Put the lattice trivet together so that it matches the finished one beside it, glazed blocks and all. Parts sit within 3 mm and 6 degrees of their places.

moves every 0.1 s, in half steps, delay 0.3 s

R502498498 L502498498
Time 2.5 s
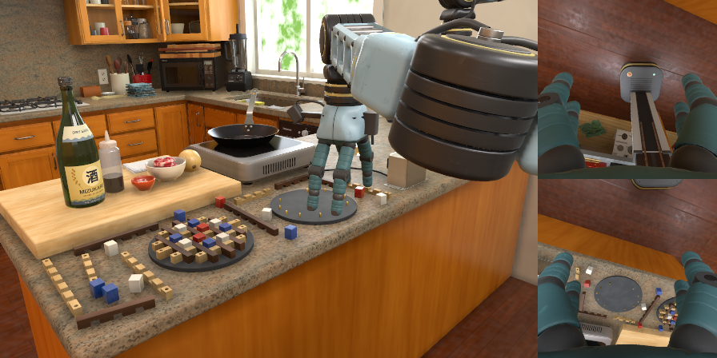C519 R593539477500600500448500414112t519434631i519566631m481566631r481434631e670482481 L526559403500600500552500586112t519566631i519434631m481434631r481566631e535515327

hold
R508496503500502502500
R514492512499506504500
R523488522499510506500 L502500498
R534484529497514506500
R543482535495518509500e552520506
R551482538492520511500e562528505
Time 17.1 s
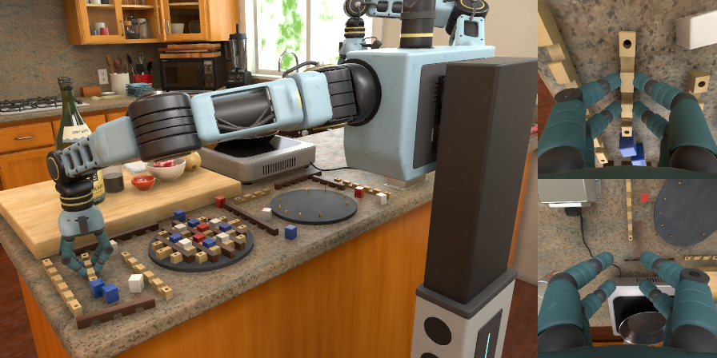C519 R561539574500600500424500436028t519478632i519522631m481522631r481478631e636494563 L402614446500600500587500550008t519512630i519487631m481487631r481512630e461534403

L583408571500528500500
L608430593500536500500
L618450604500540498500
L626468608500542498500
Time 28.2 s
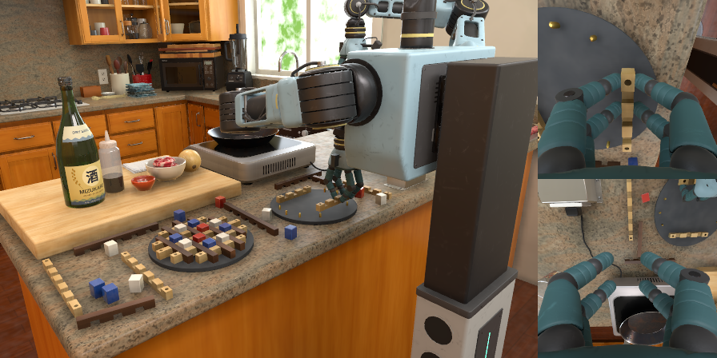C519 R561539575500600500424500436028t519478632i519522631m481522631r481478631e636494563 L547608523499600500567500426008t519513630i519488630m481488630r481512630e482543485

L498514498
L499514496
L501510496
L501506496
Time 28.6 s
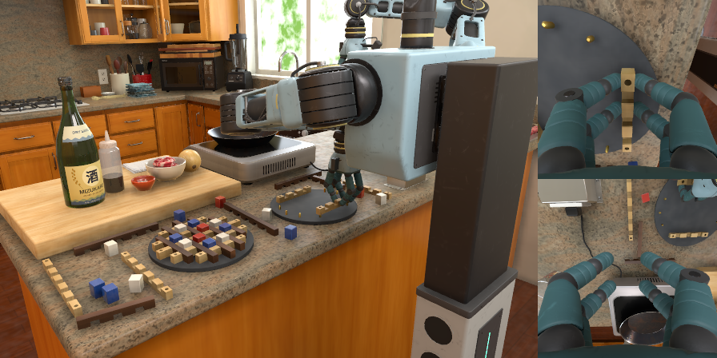C519 R561539575500600500424500436028t519478632i519522631m481522631r481478631e636494563 L547610523499600500567500426008t519513630i519488630m481488630r481513630e482544485

hold
hold
Lt500488495i500521489m500521489r500479489
L500496498t500494498i500510496m500510496r500489496
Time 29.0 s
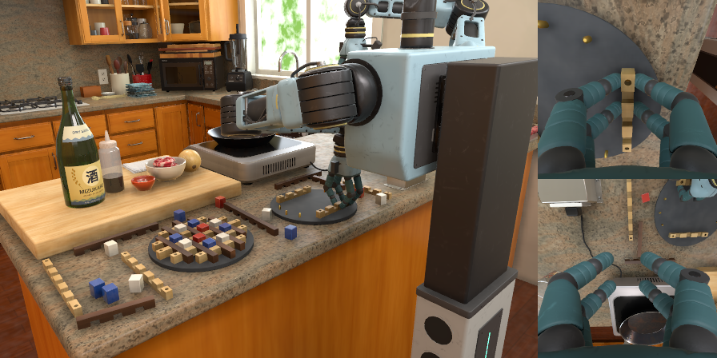C519 R561539575500600500424500436028t519478632i519522631m481522631r481478631e636494563 L547612523499600500567500426008t519513630i519488630m481488630r481512630e482545485

Lt500501500i500499500m500499500r500501500
L500494498t500502500i500498500m500498500r500502500
L498492498t500504500i500496500m500496500r500504500
L498478498t500507500i500492500m500492500r500507500
L497460495500498500500t500508500i500492500m500492500r500507500
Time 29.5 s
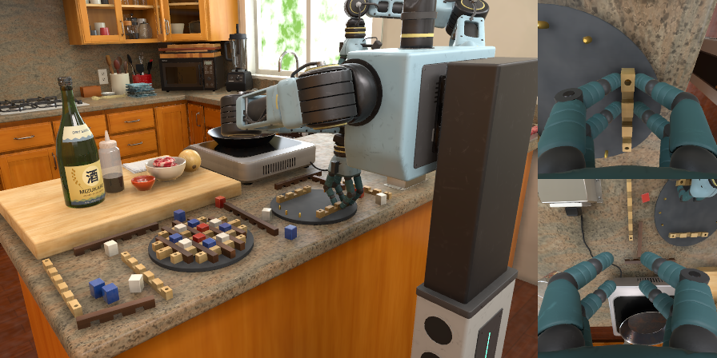C519 R561539575500600500424500436028t519478632i519522631m481522631r481478631e636494563 L548612523499600500567500426011t519514630i519487631m481487631r481514631e482545485

L480438485500494500500t500505500m500494500
L456428471500488500500t500502501
L419438450500478500500
L389456431500468500500
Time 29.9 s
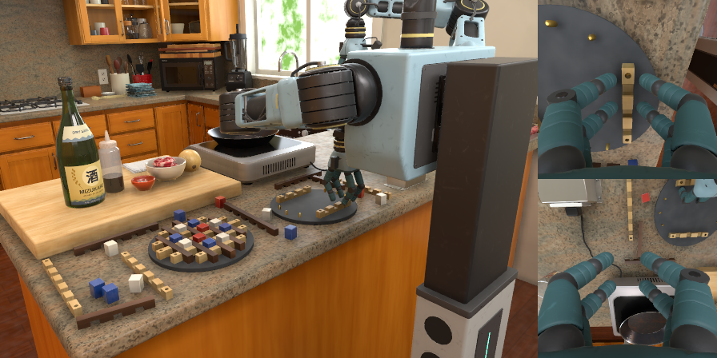C519 R561539575500600500424500436028t519478632i519522631m481522631r481478631e636494563 L547608523500600500568500426025t519521630i519480631m481480631r481520631e482543485

L369472418500462500500
L363480413498460500500
L363482413498462502500
L363484415498462502500
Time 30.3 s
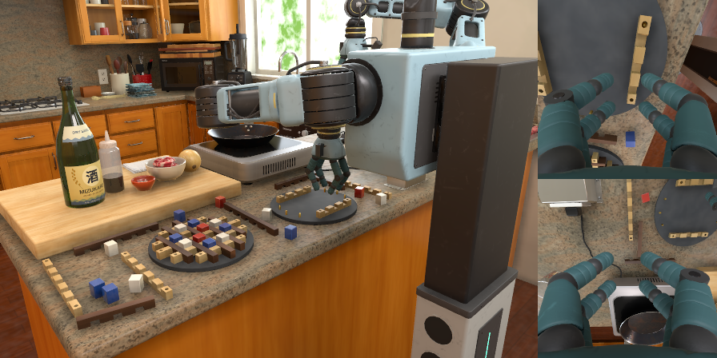C519 R561539575500600499424500436028t519478632i519522631m481522631r481478631e636494563 L533598515500600501577500436028t519522631i519478631m481478631r481522631e471538476

L363484415498460502500
L361486415498460502500
L361490413498460502500
L361494413498460502500
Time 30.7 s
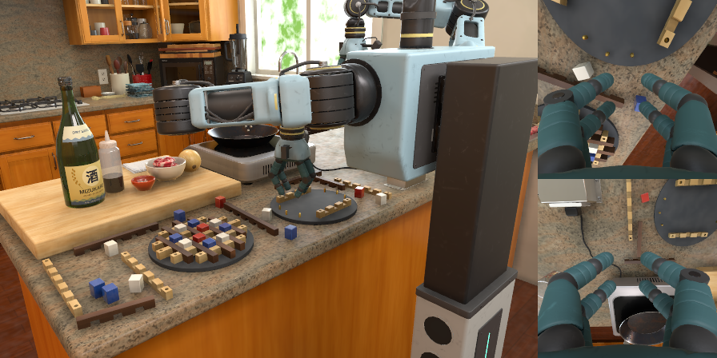C519 R561539574500600500424500436028t519478632i519522631m481522631r481478631e636494563 L509595500500600501590500456028t519522631i519478631m481478631r481522631e456535449

L361496413498460502500
L361500413498460502500
L361504415498460502500
L361508415500460502500
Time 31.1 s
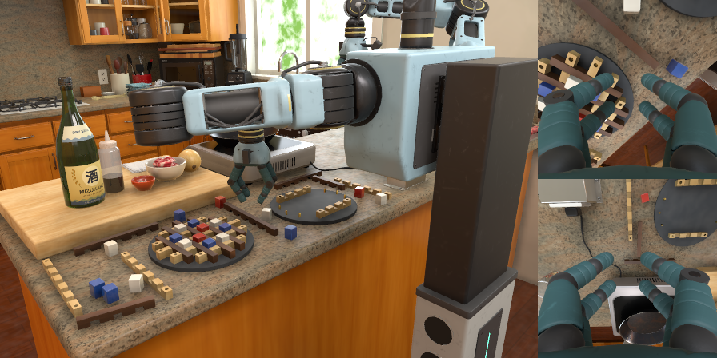C519 R561539574500600500424500436028t519478632i519522631m481522631r481478631e636494563 L485593486500600500598500478028t519522631i519478631m481478631r481522631e456532418

L361510415500462502500
L363512413500462502500
L363516413498460502500
L363520413498460502500
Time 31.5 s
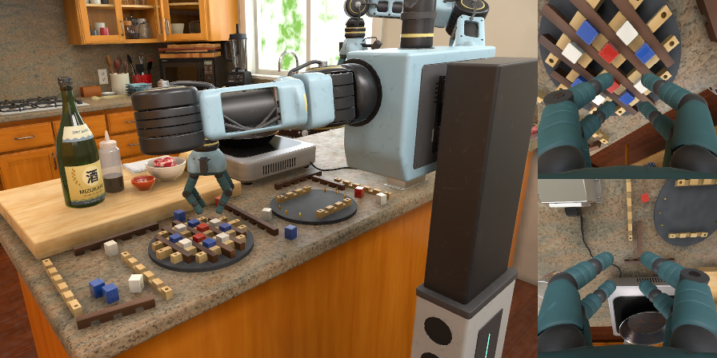C519 R561539574500600500424500436028t519478632i519522631m481522631r481478631e636494563 L460594472501600500600499502028t519522631i519478631m481478631r481522631e463530397

L361524415498460502500
L363526415499462504500
L363526413499462504500
L365526413499462504500
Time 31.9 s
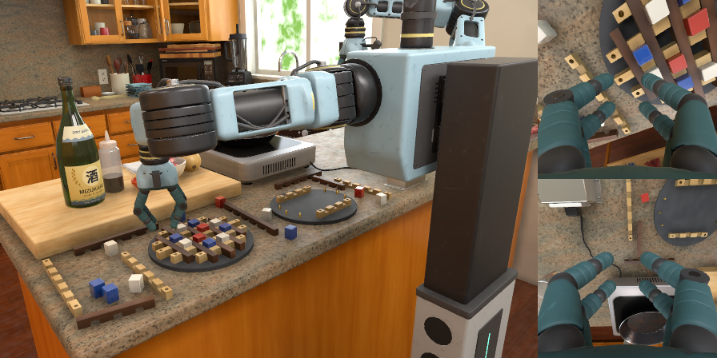C519 R561539574500600500424500436028t519478632i519522631m481522631r481478631e636494563 L437596458501600500597499525028t519522631i519478631m481478631r481522631e469529390

L365526413498460502500
L369528418498462502500
L391534431497468504500e463514557
L419536448497476504500
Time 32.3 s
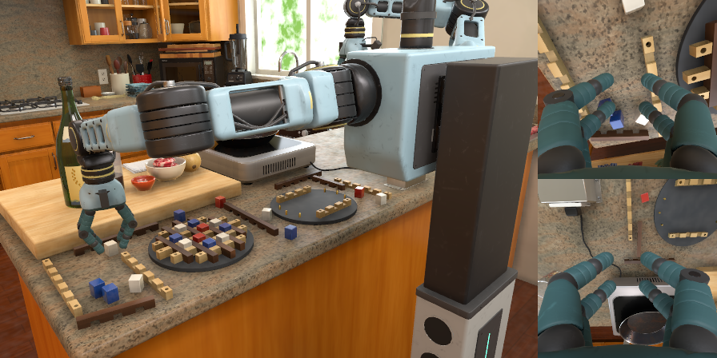C519 R561539574500600500424500436028t519478632i519522631m481522631r481478631e636494563 L412601444501600501588498547028t519522631i519478631m481478631r481522631e467529391

L452526467
hold
L497504493499498504500
hold
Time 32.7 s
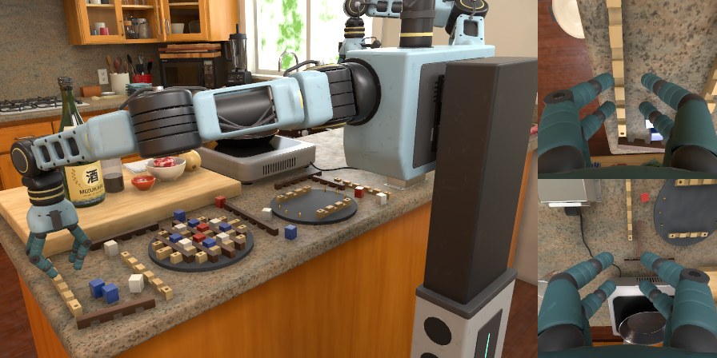C519 R561539574500600500424500436028t519478632i519522631m481522631r481478631e636494563 L394607433502600500579498562028t519522631i519478631m481478631r481522631e462532401

L502498498
hold
hold
L504498503
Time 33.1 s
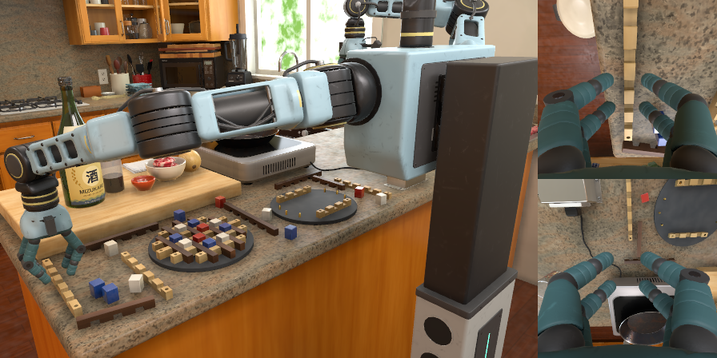C519 R561539574500600500424500436028t519478632i519522631m481522631r481478631e636494563 L393608431500600500578500563028t519522631i519478631m481478631r481522631e461533403

hold
hold
hold
L506514501
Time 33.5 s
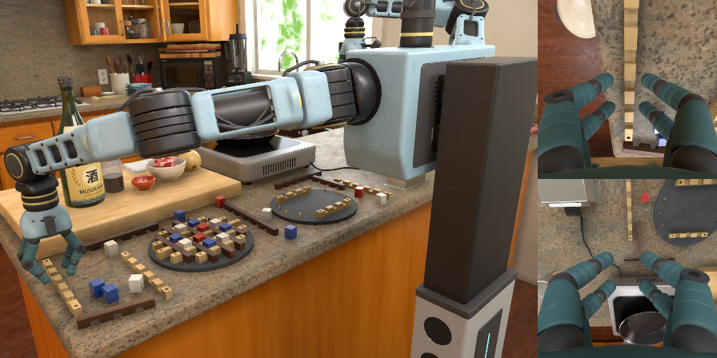C519 R561539574500600500424500436028t519478632i519522631m481522631r481478631e636494563 L392608432500600500578500563028t519522631i519478631m481478631r481522631e461533403

L508528501
L508536499
L504530499
L504518499
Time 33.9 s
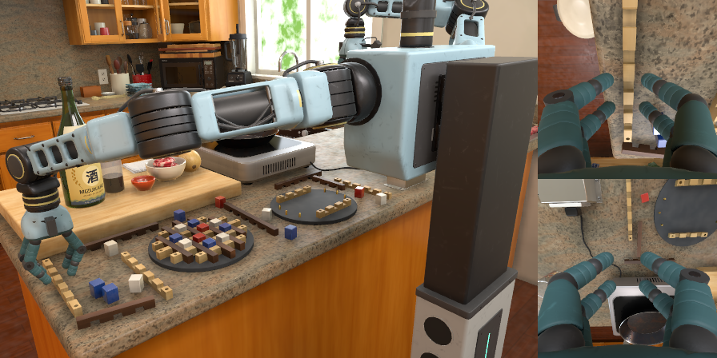C519 R561539574500600500424500436028t519478632i519522631m481522631r481478631e636494563 L393609432500600500578500563028t519522631i519478631m481478631r481522631e461533403

L502508500
hold
hold
hold
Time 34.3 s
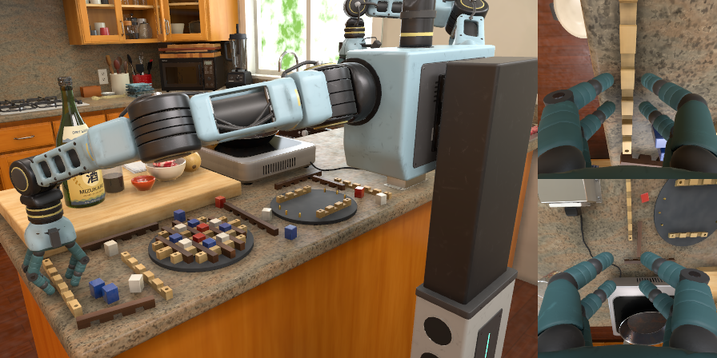C519 R561539574500600500424500436028t519478632i519522631m481522631r481478631e636494563 L393615432500600500577500563028t519522631i519478631m481478631r481522631e460534404

Lt500495500i500510500m500510500r500490500
hold
Lt500495500m500506500r500495500
Lt500495500m500504500r500496500
Lt500495500m500503500r500499500
